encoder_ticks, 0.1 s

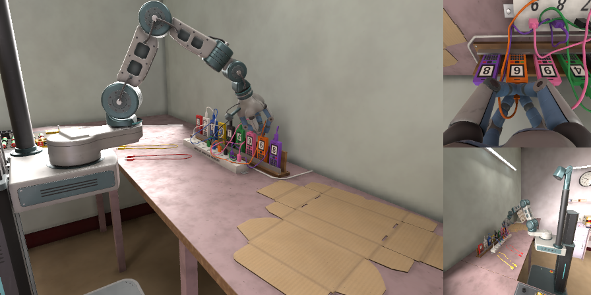R joints -12 38 19 109 -13 23 -61, 690 -113 150, 50 -1 -86, 63 70 35, 5, tips 0 -8 154, 7 0 154, 0 15 156, -17 0 157. Torso joints 574. Base. Camera -42 -921 416, 54 79 -30, 83 -56 1
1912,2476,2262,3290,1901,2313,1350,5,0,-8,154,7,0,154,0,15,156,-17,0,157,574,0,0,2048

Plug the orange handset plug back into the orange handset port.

1893,2476,2258,3290,1937,2309,1396,0,0,21,131,-33,0,113,0,-34,110,33,0,110,574,0,0,2048
